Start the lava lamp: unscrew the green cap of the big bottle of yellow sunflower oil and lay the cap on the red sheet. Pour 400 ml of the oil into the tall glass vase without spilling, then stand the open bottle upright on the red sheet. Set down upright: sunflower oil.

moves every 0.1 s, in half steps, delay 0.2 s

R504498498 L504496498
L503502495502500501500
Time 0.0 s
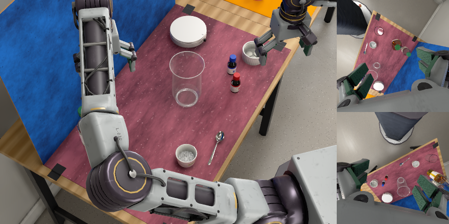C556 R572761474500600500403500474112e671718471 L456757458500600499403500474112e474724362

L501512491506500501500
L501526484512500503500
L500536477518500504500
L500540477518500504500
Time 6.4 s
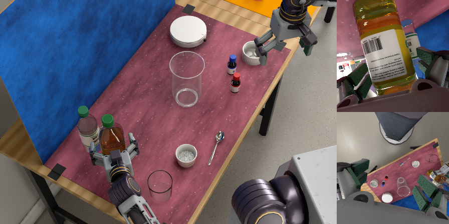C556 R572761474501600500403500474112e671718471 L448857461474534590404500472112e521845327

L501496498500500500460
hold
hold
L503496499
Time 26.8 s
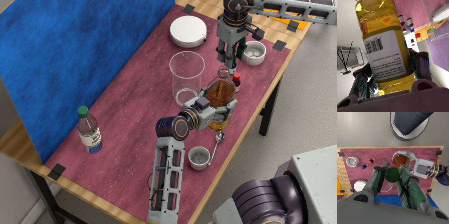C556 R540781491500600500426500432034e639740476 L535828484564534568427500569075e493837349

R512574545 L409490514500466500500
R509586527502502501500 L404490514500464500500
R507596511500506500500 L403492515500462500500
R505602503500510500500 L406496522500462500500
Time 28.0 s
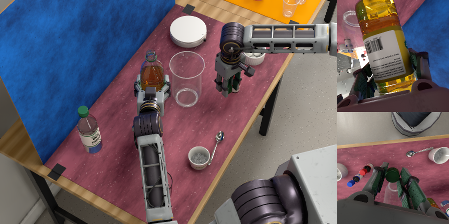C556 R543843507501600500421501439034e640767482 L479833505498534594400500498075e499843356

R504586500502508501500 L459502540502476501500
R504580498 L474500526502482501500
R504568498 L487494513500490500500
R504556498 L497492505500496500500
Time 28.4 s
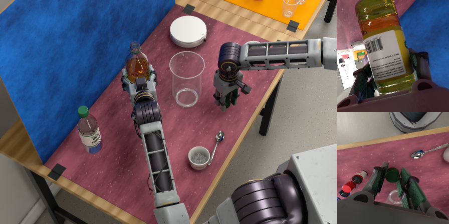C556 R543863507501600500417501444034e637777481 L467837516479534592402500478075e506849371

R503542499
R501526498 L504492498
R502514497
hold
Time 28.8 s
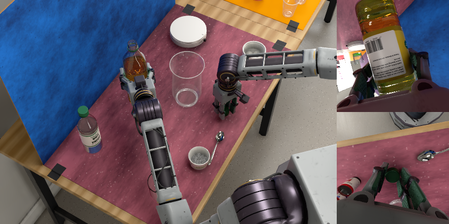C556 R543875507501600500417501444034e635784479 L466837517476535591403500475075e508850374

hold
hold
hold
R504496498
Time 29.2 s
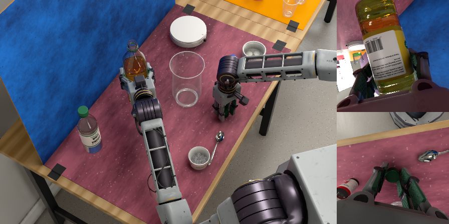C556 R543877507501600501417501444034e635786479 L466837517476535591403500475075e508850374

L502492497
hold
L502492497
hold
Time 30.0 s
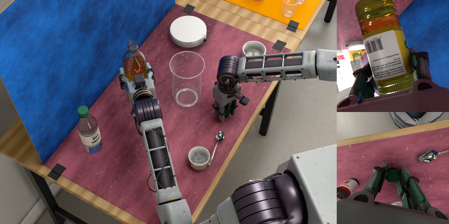C556 R543877507501600501417501444034e635786479 L466837517476535591403500475075e508849374

R504506498
R502506497
R502506497
R502506497
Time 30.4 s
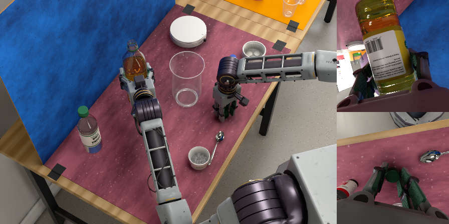C556 R543879507501600501417501444034e634787479 L466837517476535591403500475075e508849374

R504506498
R504496498
hold
hold
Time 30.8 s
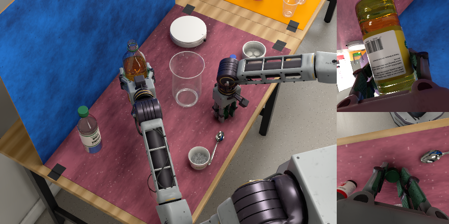C556 R543880507500600501417501444034e634787478 L466837517476534591403500475075e508849374

hold
hold
hold
R504496498500500500526 L502492497499500509500
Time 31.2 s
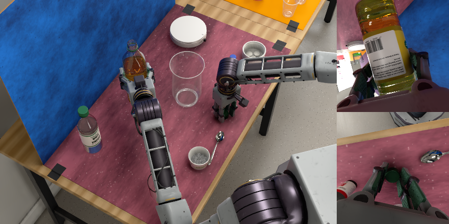C556 R543880507501600501417501444034e634787478 L466837517476535591403500475075e508849374

L502492497496500518500
L504492498494500529500
R504494498 L504492498492500535500
R504484498 L504494498491500537500
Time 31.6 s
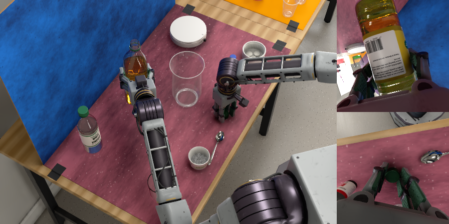C556 R543880507501600501417501444034e634787478 L466837517473534590404490475075e507849374

R505470496 L502492497491500537500
R509448494499500502500 L502492497490500539500
R514430490 L502492497492500540500
R523412482 L504492498492500540500
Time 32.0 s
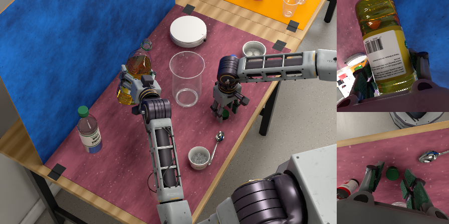C556 R544876506501600501417501444061e635786479 L466837517464532588410463477075e506849373

R533404473498502499540 L504492498491500537500
R546404465498502499540 L502492497490500539500
R554410456498500499540 L502492497490500539500
R559412450498500499527 L502492497490500539500
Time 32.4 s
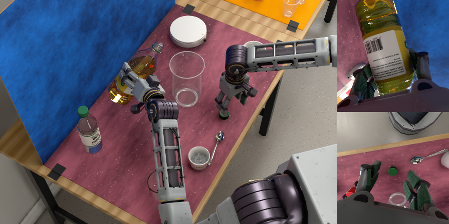C556 R549858503500600500417500444077e643776484 L466836517456527586424438481076e506849372

R559416450 L502490497492500540500
R556424455 L502492497492500540500
R548436461 L503494499490500539500
R535452470 L501490498490500539500
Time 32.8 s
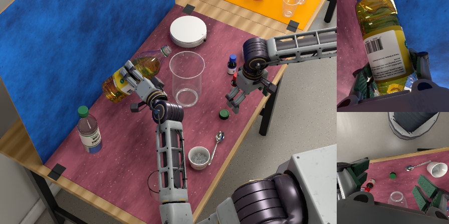C556 R560840493500600500417500444112e658765487 L465836517449520584445418486076e505848372

R522470480 L499482497490500539500
R511484490 L498472496492500535500
L498462496494500529500
L499464497496500521500
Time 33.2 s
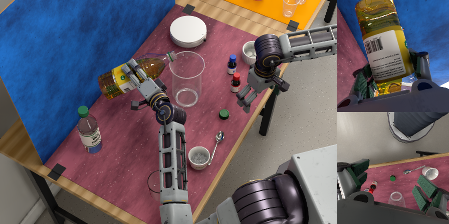C556 R566832488500600500417500444112e666760488 L465835517445511583469405493076e504848371

R504498498 L502470497497500517500
L502480497497500512500
L501480498498500511500
R504496498 L501480498498500511500
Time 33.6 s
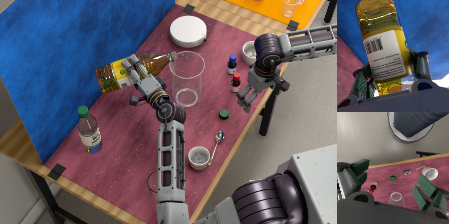C556 R567832488501600500417500444112e666759488 L464829517444506583483401496076e501846371

L502478497498500511500
L502480497498500511500
L504480498498500511500
L504482498499500509500
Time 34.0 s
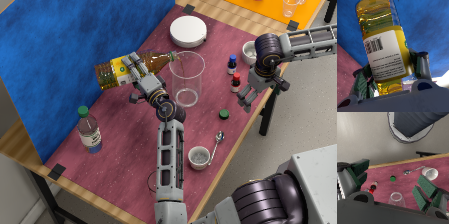C556 R567832488501600500417500444112e666759488 L464827517444504583490401498076e500845371

L504484498499500506500
L503488499500500504500
L503488499500500504500
L504490498
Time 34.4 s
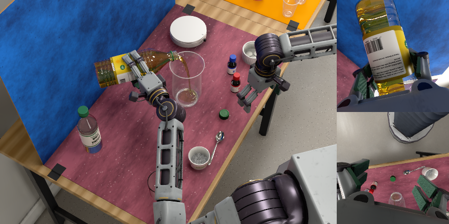C556 R567832488501600500417500444112e666759488 L464825517444502582495400499076e499844371

hold
L504490498501500503500
hold
hold
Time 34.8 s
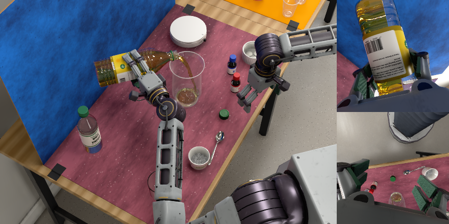C556 R567832488501600500417500444112e666759488 L464824517443502582496400499076e498844371

L504492498499500502500
L504490498500500504500
hold
L501490498
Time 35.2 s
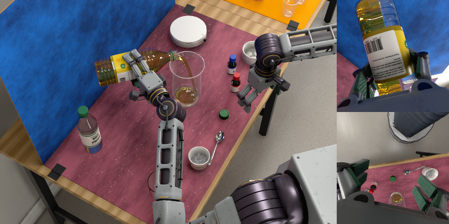C556 R567832488501600500417500444112e666759488 L464824517443501582498400500076e498844371

L501490498499500502500
hold
L504490498500500504500
L504490498
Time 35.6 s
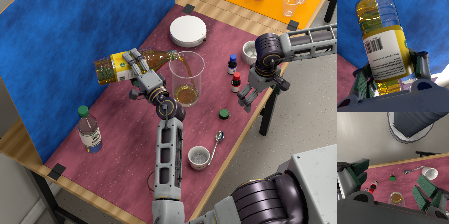C556 R567832488501600500417500444112e666759488 L464823517443501582499400500076e498843371

L504490498
hold
L504490498501500503500
hold
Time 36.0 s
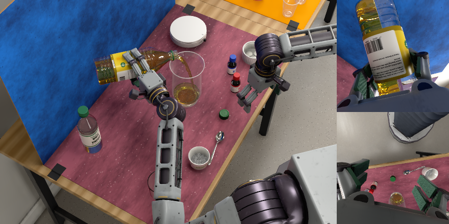C556 R567832488501600500417500444112e666759488 L464822517443500582500400500076e497843371

L504494498499500502500
hold
hold
hold
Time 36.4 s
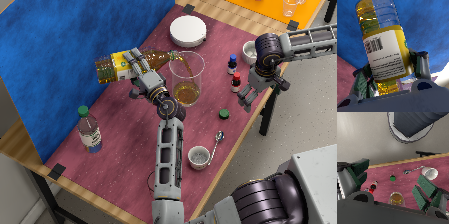C556 R567832488501600500417500444112e666759488 L464822517443500582501400501076e497843371

hold
hold
hold
hold
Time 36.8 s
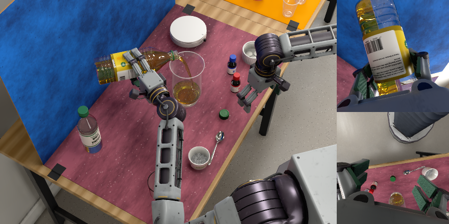C556 R567832488501600500417500444112e666759488 L464822517443500582501400501076e497843371

hold
hold
hold
hold
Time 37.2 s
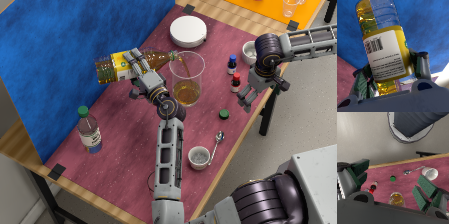C556 R567832488501600500417500444112e666759488 L464822517443500582501400501076e497843371

hold
L503492499
L503490499501500503500
hold
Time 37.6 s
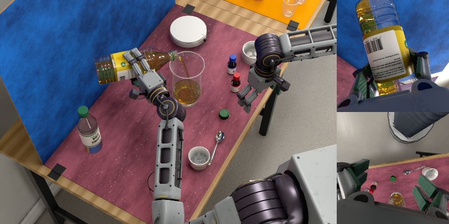C556 R567832488501600500417500444112e666759488 L464822517443500582501400501076e497843371

hold
hold
hold
hold
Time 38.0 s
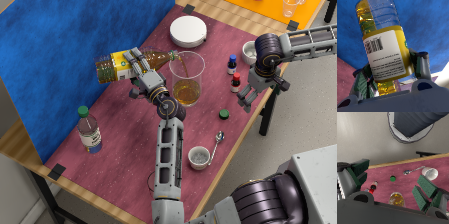C556 R567832488501600500417500444112e666759488 L464822517443499582502400501076e497843371

hold
hold
hold
hold
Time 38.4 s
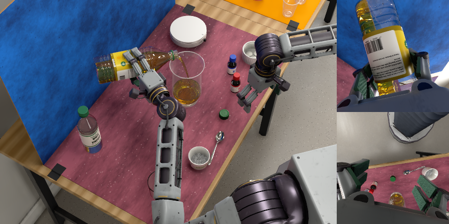C556 R567832488501600500417500444112e666759488 L464822517443499582502400501076e497843371

hold
hold
hold
hold
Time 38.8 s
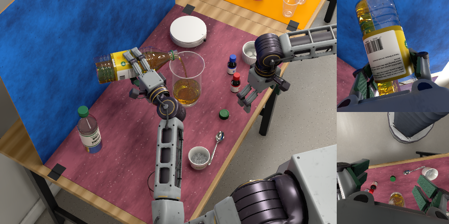C556 R567832488501600500417500444112e666759488 L464822517443499582502400501076e497843371

hold
hold
hold
hold
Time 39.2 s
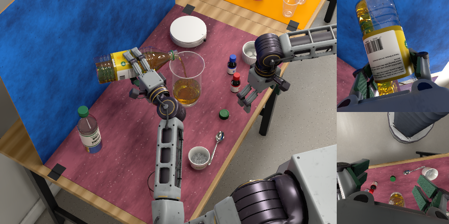C556 R567832488501600500417500444112e666759488 L464822517443499582502400501076e497843371

hold
hold
hold
hold
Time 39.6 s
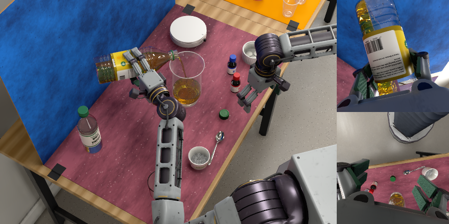C556 R567832488501600500417500444112e666759488 L464822517443499582502400501076e497843371

hold
L502506497503500492500
L502520497504500482500
L501536498506500471500
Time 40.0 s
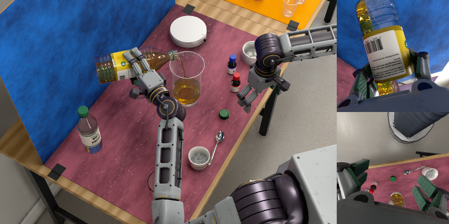C556 R567832488501600500417500444112e666759488 L464822517443499582502400501076e497843371

L504546500509500466500
L507548500511500464500
L510542499509500463500
L508522498509500463500
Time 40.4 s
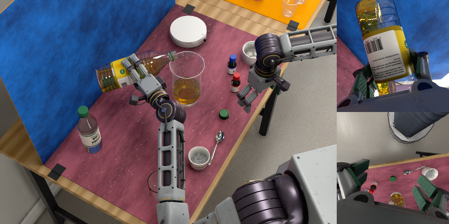C556 R567832488501600500417500444112e666759488 L464831517444507583480402495076e502846371

L507506497509500463500
L504494498509500463500
L503492499508500465500
L503494499509500466500
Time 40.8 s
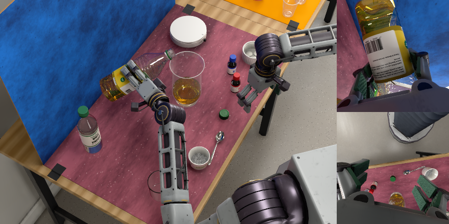C556 R567832488501600500417500444112e666759488 L465837517448517584452413488075e506849371

L504494498511500464500
L504494498511500464500
L502494497509500466500
L504494498508500465500
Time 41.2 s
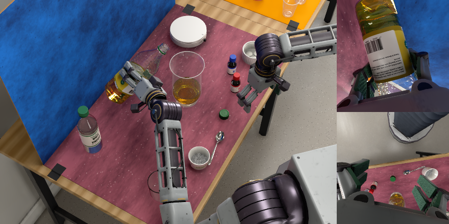C556 R567832488501600500417500444112e666759488 L466837517454525585430431482075e506849372

L504494498508500465500
L503492499509500466500
L504496498511500464500
L504504498511500464500
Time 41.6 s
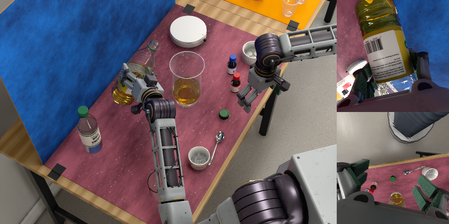C556 R567832488501600500417500444112e666759488 L466837517461531587414454478075e506849373

L504518498509500463500
L501534498510500461500
L501546498510500461500
L502552497507500474500
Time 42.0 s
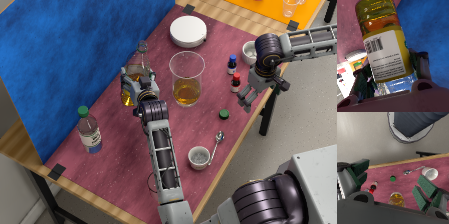C556 R567832488501600500417500444112e666759488 L466840517470534589405482475075e508849373

L502548497503500488500
L504534498
L504516498
L504502498
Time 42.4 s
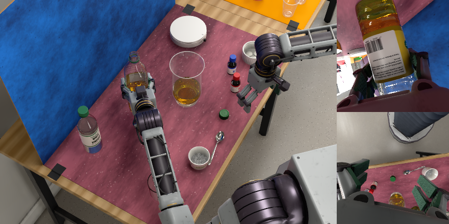C556 R567832488501600500417500444112e666759488 L466852517476534591403499475075e510851371

L501498498500500500500
L501494498
hold
hold
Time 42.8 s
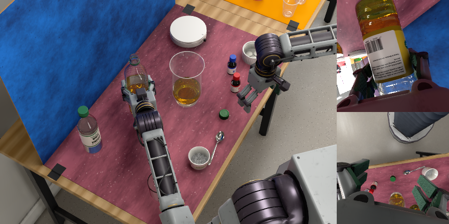C556 R567832488501600500417500444112e666759488 L466854517476534591403499475075e510851371

L504494498501500498500
hold
hold
L501496498
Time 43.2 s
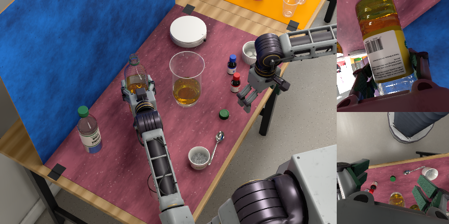C556 R567832488501600500417500444112e666759488 L466854517476534591403500475075e510851371

L501500498
L503502499
L504504498
L502504497
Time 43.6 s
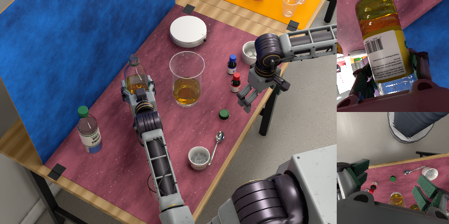C556 R567832488501600500417500444112e666759488 L466854517477534591403500475075e510851371

L502506497
L504504498
L504504498
L503504499
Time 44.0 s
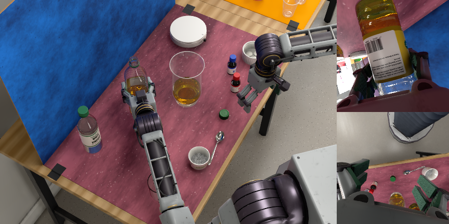C556 R567832488501600500417500444112e666759488 L466857517477534591403500475075e510851370

L504494498
L503494499
hold
hold
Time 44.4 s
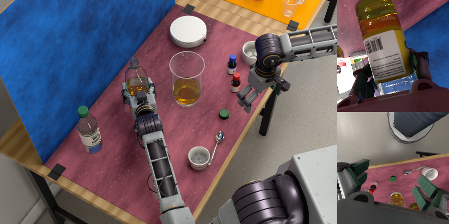C556 R567832488501600500417500444112e666759488 L466857517476534591403500475075e511851370

hold
hold
L501496498500500500520
hold
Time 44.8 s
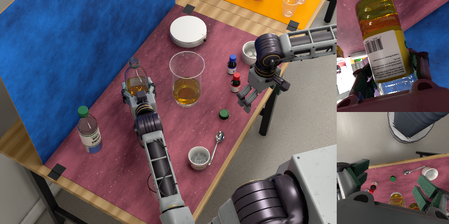C556 R567832488501600500417500444112e666759488 L466857517477534591403500475075e510851370

hold
hold
R501498498 L504496498499500502516
R495502492502500501500 L505492492
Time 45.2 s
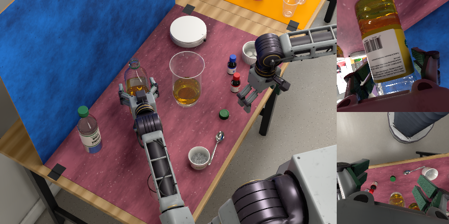C556 R567832488501600500417500444112e666759488 L466857517477534591403500475096e510851370

R488506485505498503486 L507490481500500500500
R475514472507498507500 L511482464
R459522460511496509500 L515474450
R443530448514494511500 L518460441
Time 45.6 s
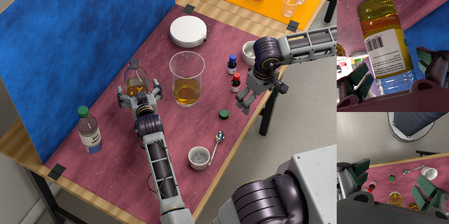C556 R565833486499600502417500444105e665760488 L467856515476535591403500475112e511851369

R433536442518494513500 L520450434
R429540437519494514500 L520438434
R428540434521494515500 L518432441
R428542434521494515500 L515432453
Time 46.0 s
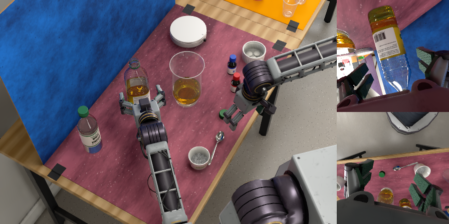C556 R552841475491599512419500441098e655761487 L470847502476535591403500475112e512851358

R428542438518494516500 L512440465
R430544449513496513500 L509456478
R435546457511496509500 L507470485
R446546469507498507500 L504482493
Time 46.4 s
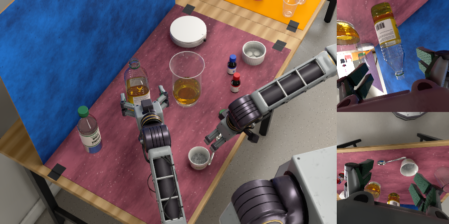C556 R536850462480595524422500437098e639764482 L472835493476534591403500475112e512850351

R456538480506498506500
R470528491
R483516494 L504496498
R494506499
